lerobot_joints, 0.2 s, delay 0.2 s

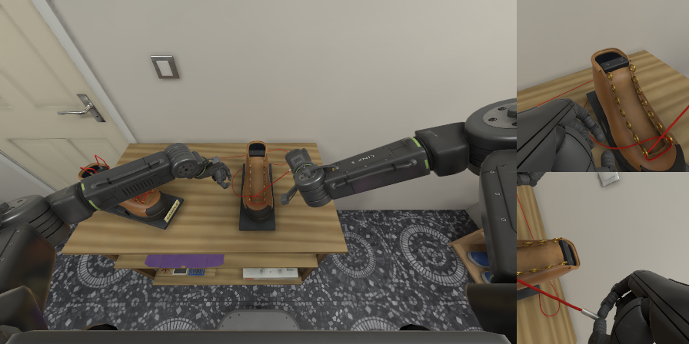R joints 100 34 -129 121 9 -73 90, 540 -120 253, 49 -28 -83, 84 42 35, 0, tips 15 31 90, 17 43 92, 6 37 54, -9 36 48, -18 35 44. L joints 57 47 -74 104 62 -53 67, 513 98 194, -25 -48 -84, -96 4 26, 6, tips 15 -26 91, 15 -53 92, 6 -36 62, -8 -34 55, -17 -33 50. Torso joints 848. Base. Head 0 50. Camera 132 1 714, 64 0 -77, 0 -100 0
{"right_j1.pos": 99.6, "right_j2.pos": 33.8, "right_j3.pos": -129.4, "right_j4.pos": 121.4, "right_j5.pos": 9.3, "right_j6.pos": -73.3, "right_j7.pos": 89.8, "right_grip.pos": 0, "right_thumb_x.pos": 15.3, "right_thumb_y.pos": 31.3, "right_thumb_z.pos": 90.1, "right_index_x.pos": 16.7, "right_index_y.pos": 43.4, "right_index_z.pos": 91.7, "right_middle_x.pos": 5.9, "right_middle_y.pos": 37.4, "right_middle_z.pos": 54.2, "right_ring_x.pos": -8.9, "right_ring_y.pos": 35.8, "right_ring_z.pos": 48.1, "right_little_x.pos": -18.2, "right_little_y.pos": 35.1, "right_little_z.pos": 43.7, "left_j1.pos": 57.2, "left_j2.pos": 47.1, "left_j3.pos": -73.8, "left_j4.pos": 103.8, "left_j5.pos": 61.6, "left_j6.pos": -53.1, "left_j7.pos": 66.7, "left_grip.pos": 8, "left_thumb_x.pos": 14.8, "left_thumb_y.pos": -25.7, "left_thumb_z.pos": 90.5, "left_index_x.pos": 14.9, "left_index_y.pos": -53.0, "left_index_z.pos": 91.6, "left_middle_x.pos": 5.5, "left_middle_y.pos": -36.4, "left_middle_z.pos": 62.1, "left_ring_x.pos": -8.0, "left_ring_y.pos": -34.2, "left_ring_z.pos": 55.2, "left_little_x.pos": -17.4, "left_little_y.pos": -32.6, "left_little_z.pos": 50.4, "t1.pos": 848.3, "forward.pos": 0.0, "left.pos": 0.0, "turn_left.pos": 0.0, "pan.pos": 0.1, "tilt.pos": 50.1}

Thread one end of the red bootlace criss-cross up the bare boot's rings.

{"right_j1.pos": 106.3, "right_j2.pos": 55.5, "right_j3.pos": -124.1, "right_j4.pos": 126.7, "right_j5.pos": 5.1, "right_j6.pos": -56.4, "right_j7.pos": 71.3, "right_grip.pos": 0, "right_thumb_x.pos": 16.0, "right_thumb_y.pos": 35.4, "right_thumb_z.pos": 88.1, "right_index_x.pos": 16.5, "right_index_y.pos": 39.8, "right_index_z.pos": 89.3, "right_middle_x.pos": 5.8, "right_middle_y.pos": 37.4, "right_middle_z.pos": 54.1, "right_ring_x.pos": -9.0, "right_ring_y.pos": 36.0, "right_ring_z.pos": 48.0, "right_little_x.pos": -17.9, "right_little_y.pos": 35.1, "right_little_z.pos": 43.6, "left_j1.pos": 59.3, "left_j2.pos": 48.9, "left_j3.pos": -70.3, "left_j4.pos": 99.9, "left_j5.pos": 78.8, "left_j6.pos": -50.8, "left_j7.pos": 49.9, "left_grip.pos": 8, "left_thumb_x.pos": 14.9, "left_thumb_y.pos": -25.8, "left_thumb_z.pos": 90.5, "left_index_x.pos": 14.9, "left_index_y.pos": -52.4, "left_index_z.pos": 91.6, "left_middle_x.pos": 5.5, "left_middle_y.pos": -37.0, "left_middle_z.pos": 61.7, "left_ring_x.pos": -8.1, "left_ring_y.pos": -34.1, "left_ring_z.pos": 54.7, "left_little_x.pos": -17.2, "left_little_y.pos": -32.7, "left_little_z.pos": 50.5, "t1.pos": 848.5, "forward.pos": 0.0, "left.pos": 0.1, "turn_left.pos": 0.0, "pan.pos": 0.0, "tilt.pos": 50.0}
